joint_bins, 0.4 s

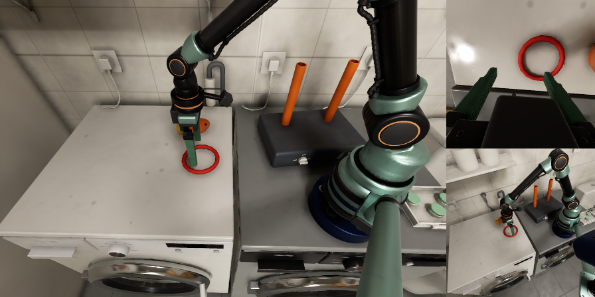R joints -29 23 107 50 -16, 357 201 112, 0 0 -100, 71 -71 0, 80. Camera 38 405 507, 50 -47 -73, -69 -72 0

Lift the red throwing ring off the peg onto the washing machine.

done
